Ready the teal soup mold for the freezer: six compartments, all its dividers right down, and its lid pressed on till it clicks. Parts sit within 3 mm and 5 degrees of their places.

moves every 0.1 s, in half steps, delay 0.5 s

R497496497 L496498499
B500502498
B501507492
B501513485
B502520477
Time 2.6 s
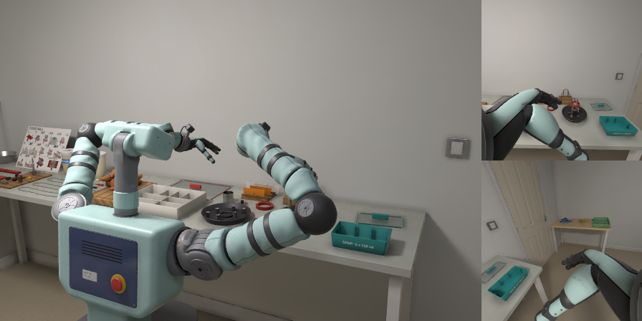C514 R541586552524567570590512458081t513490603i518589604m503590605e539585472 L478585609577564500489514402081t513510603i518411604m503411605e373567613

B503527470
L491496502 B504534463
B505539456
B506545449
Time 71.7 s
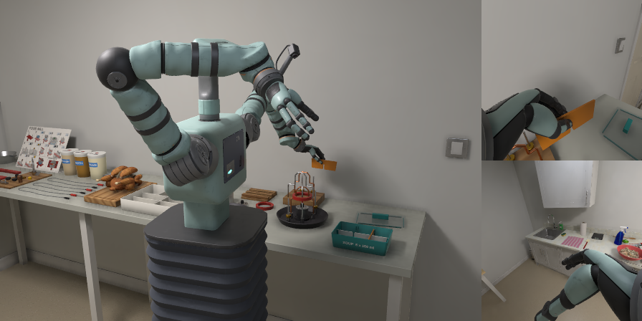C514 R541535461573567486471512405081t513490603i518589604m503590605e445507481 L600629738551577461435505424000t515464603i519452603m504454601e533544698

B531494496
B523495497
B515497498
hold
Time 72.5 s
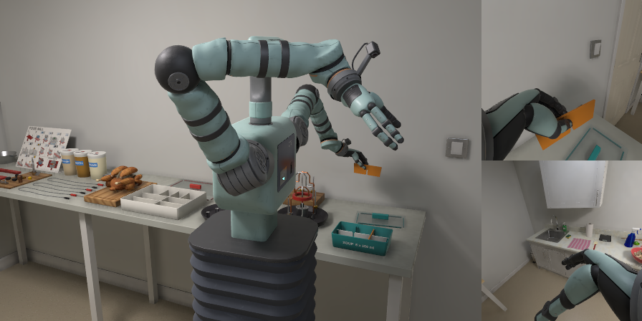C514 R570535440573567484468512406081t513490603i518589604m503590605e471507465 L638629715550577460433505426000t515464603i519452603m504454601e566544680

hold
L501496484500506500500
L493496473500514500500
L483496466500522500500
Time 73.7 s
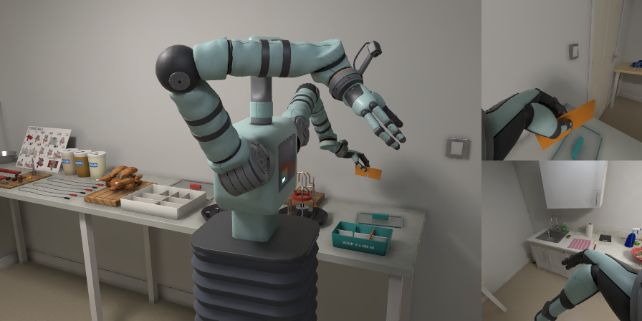C514 R570535441573567484468512406081t513490603i518589604m503590605e472507465 L633628705540576450418506443000t515464603i519452603m504454601e566543679

L479494444500536500500
L481496444499536498500
L481498444499536498500
L481498443498536499500
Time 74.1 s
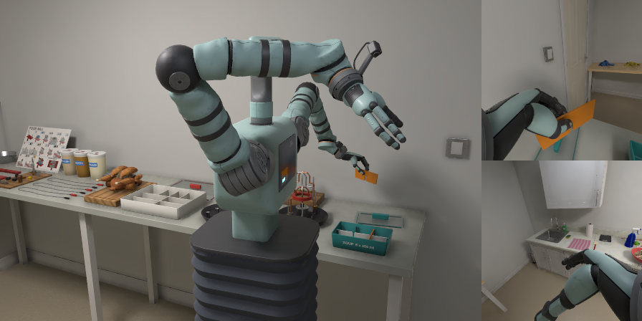C514 R570535440573567484468512406081t513490603i518589604m503590605e472507465 L629629693527576441406507466000t515464603i519452603m504454601e565542679

L481496443500536500500
L481496444500536500500
L479496444500536500500
L479496442499534498500
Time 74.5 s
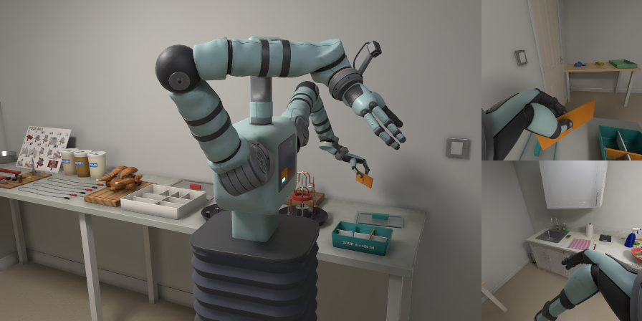C514 R570535441573567484468512406081t513490603i518589604m503590605e472507465 L623628680509576435400508496000t515464603i519452603m504454601e565541679

L481496443499534498500
L479498444500536500500
L481506444500534500500
L485534452498530499500
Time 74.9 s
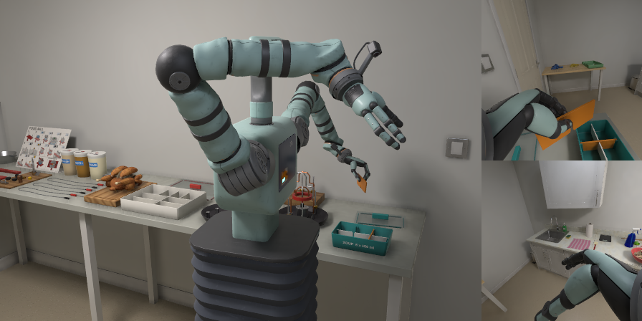C514 R570535441573567484468512406081t513490603i518589604m503590605e472507465 L619629669493576435402508520000t515464603i519452603m504454601e566540678

L488566461498524499500
L492586477500514500500
L496594493
L498588499
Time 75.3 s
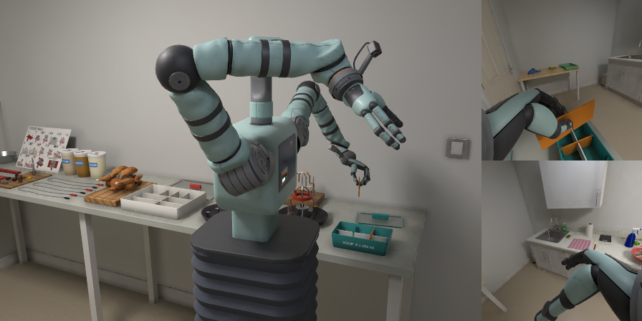C514 R570535440573567484468512406081t513490603i518589604m503590605e472507465 L614629657477576439411509545000t515464603i519452603m504454601e566540678

L500574500
L499554498e518548495
L499534498
L499514498
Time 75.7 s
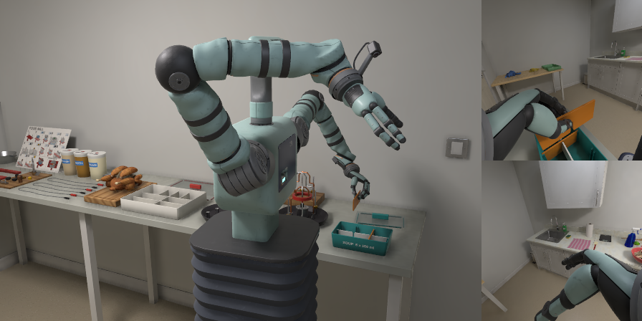C514 R570535440573567484468512406081t513490603i518589604m503590605e472507465 L611642649467575443420510560000t515464603i519452603m504454601e571552680

hold
hold
hold
hold
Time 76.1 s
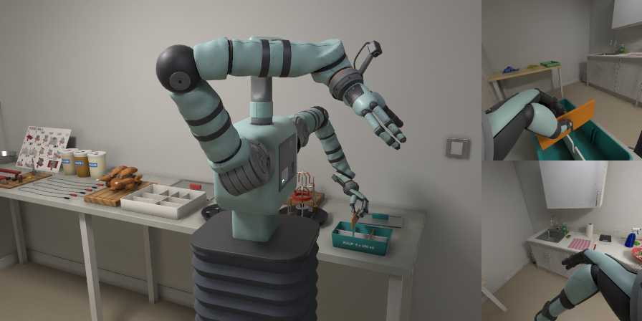C514 R570535441573567484468512406081t513490603i518589604m503590605e472507465 L611660649466575443421510560000t515464603i519452603m504454601e576568680

L500498500
L498502501
L495506503498500499500
L493506502
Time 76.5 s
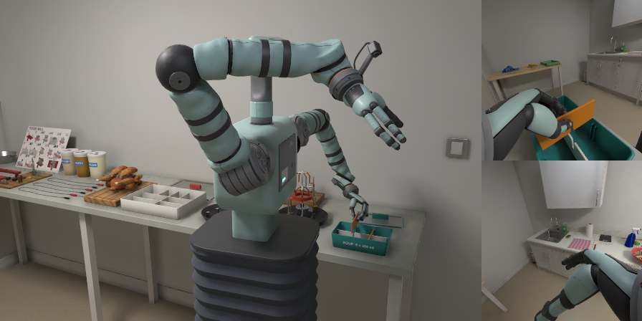C514 R570535440573567484468512406081t513490603i518589604m503590605e472507465 L610661649467575444421510560000t515464603i519452603m504454601e576568680

L494506500
L496506501498500499500
L498506499
L499506498
L501508498
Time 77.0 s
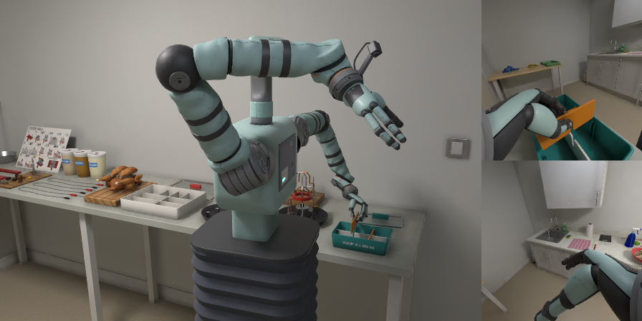C514 R570535440573567484468512406081t513490603i518589604m503590605e472507465 L610663650467575443421510560000t515464603i519452603m504454601e576569680

L500508500
L498508499
L499508498
L499508498
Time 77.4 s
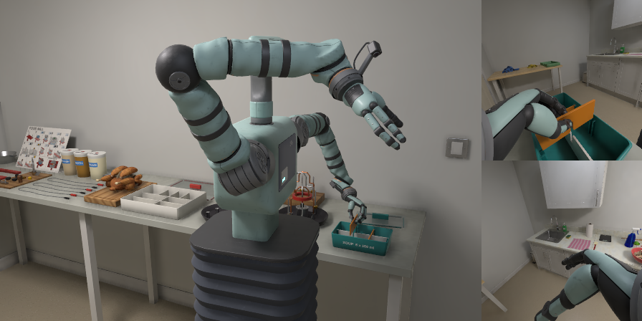C514 R570535440573567484468512406081t513490603i518589604m503590605e472507465 L609665650467574442421511560000t515464603i519452603m504454601e577572679

L499508498
L499508498
L500508500
L500508500
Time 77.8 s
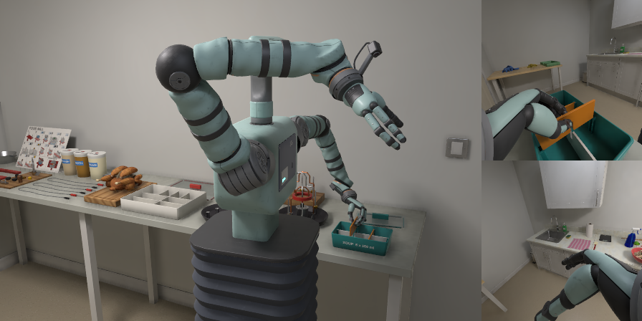C514 R570535440573567484468512406081t513490603i518589604m503590605e472507465 L609668650467574442421511560000t515464603i519452603m504454601e577575679

L499508498
L499508498
L499508498
L499508498
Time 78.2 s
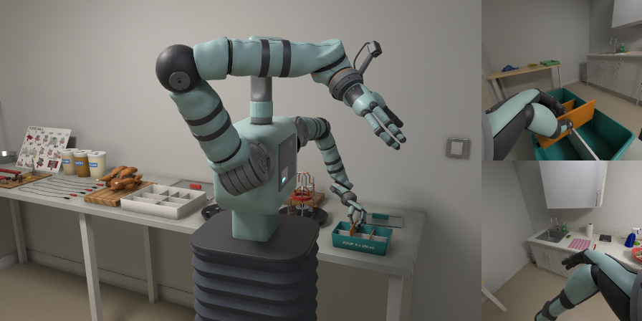C514 R570535440573567484468512406081t513490603i518589604m503590605e472507465 L609670650467574442421511560000t515464603i519452603m504454601e577577679

L500506500
L500508500
L499508498
L499508498
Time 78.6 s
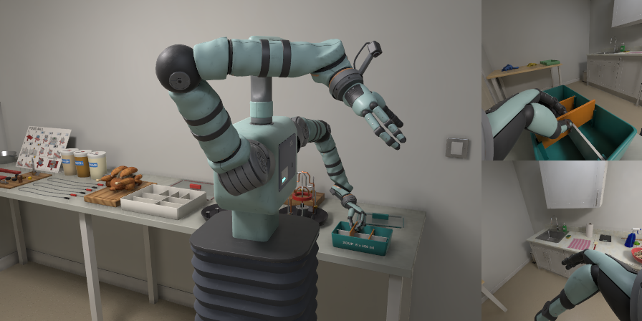C514 R570535440573567484468512406081t513490603i518589604m503590605e472507465 L609673650467574442421511560000t515464603i519452603m504454601e578580678

L499496498i500503499
hold
hold
hold
